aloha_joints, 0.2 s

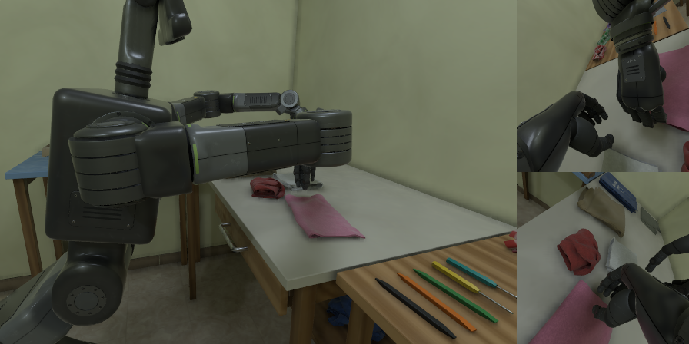R joints 105 -5 -93 60 109 -60 -26, 522 178 862, 0 -9 -100, 4 100 -9, 23, tips 15 28 124, 21 66 126, 4 66 125, -12 66 121, -28 68 109. L joints 116 55 -101 84 117 -55 -28, 602 258 927, 6 -7 -100, -64 77 -9, 28, tips 15 -25 124, 21 -68 125, 4 -69 125, -12 -69 122, -28 -71 109. Torso joints 173. Base. Camera 136 -632 1139, 27 93 -26, 96 -27 4
[2.025, 0.966, -1.759, 1.460, 2.044, -0.955, -0.489, 0.29, 0.015, -0.025, 0.124, 0.021, -0.068, 0.125, 0.004, -0.069, 0.125, -0.012, -0.069, 0.122, -0.028, -0.071, 0.109, 1.834, -0.081, -1.623, 1.056, 1.909, -1.051, -0.462, 0.24, 0.015, 0.028, 0.124, 0.021, 0.066, 0.126, 0.004, 0.066, 0.125, -0.012, 0.066, 0.121, -0.028, 0.068, 0.109, 0.173, 0.000, 0.000, 0.000]

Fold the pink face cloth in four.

[2.025, 0.966, -1.759, 1.459, 2.044, -0.955, -0.489, 0.30, 0.015, -0.025, 0.124, 0.021, -0.068, 0.125, 0.004, -0.069, 0.125, -0.012, -0.069, 0.122, -0.028, -0.071, 0.109, 1.845, -0.074, -1.620, 1.060, 1.919, -1.060, -0.462, 0.24, 0.015, 0.028, 0.124, 0.021, 0.066, 0.126, 0.004, 0.066, 0.125, -0.012, 0.066, 0.121, -0.027, 0.068, 0.110, 0.173, 0.000, 0.000, 0.000]
